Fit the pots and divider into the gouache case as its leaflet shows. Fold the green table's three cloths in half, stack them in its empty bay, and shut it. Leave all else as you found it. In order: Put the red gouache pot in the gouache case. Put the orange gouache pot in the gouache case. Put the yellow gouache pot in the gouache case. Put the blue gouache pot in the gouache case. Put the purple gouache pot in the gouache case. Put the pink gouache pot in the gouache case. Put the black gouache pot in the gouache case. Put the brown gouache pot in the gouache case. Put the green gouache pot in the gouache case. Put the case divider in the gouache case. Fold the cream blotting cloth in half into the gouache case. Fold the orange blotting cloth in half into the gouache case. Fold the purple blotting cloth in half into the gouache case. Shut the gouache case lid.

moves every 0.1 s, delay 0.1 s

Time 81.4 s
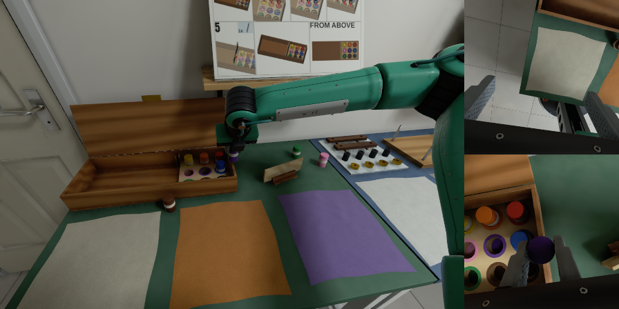C536 R501586374492587549599500516030e593520331 L394527314500600500598500522110e369488226 E488536

R457503500e456499511
R463514500
R471525500
R484528501
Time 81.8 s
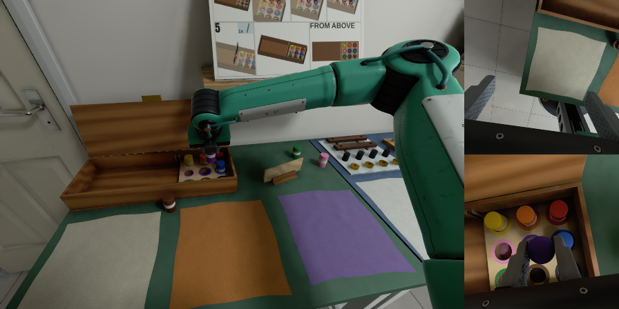C536 R481589374493587549599500516030e575520336 L394527314500600500598500522110e369488226 E488536

R494523501
R500512499
R501504498
hold
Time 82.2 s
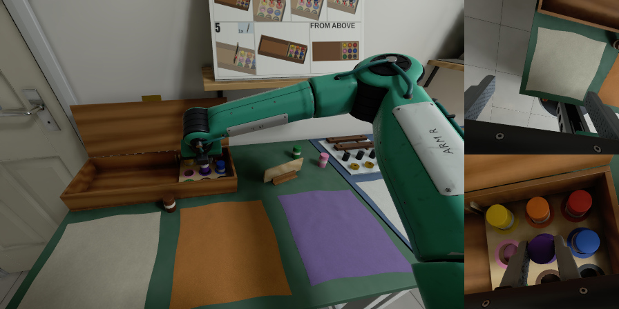C536 R476599374492587550599500516030e569525338 L394527313500600500598500522110e369488225 E488536

hold
hold
hold
R502498500
R503498500
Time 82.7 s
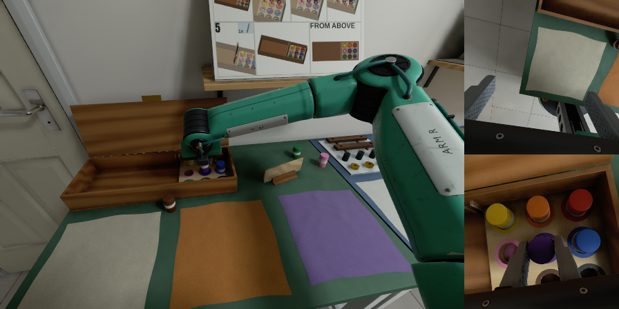C536 R476599374492586550599500516030e569525338 L394527313500600500598500522110e369488225 E488536

hold
hold
hold
R500502500500500499500
R500505500501500498500
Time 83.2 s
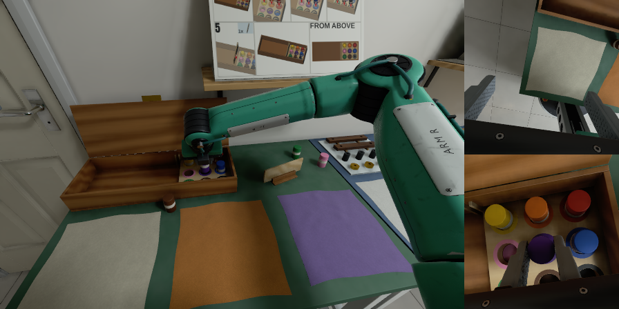C536 R477599375492586550599500516030e570525338 L394527313500600500598500522110e369488225 E488536

R501505500501500498500
R501504499
R501504499
R501505499
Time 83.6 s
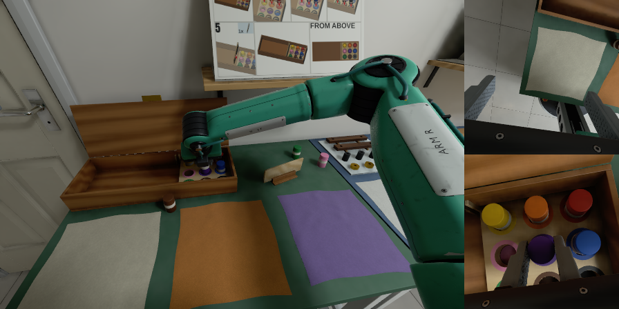C536 R477601375494586550599497516030e568526338 L394527313500600500598500522110e369488225 E488536

R501506499
R501507499
R501507499
R501506499
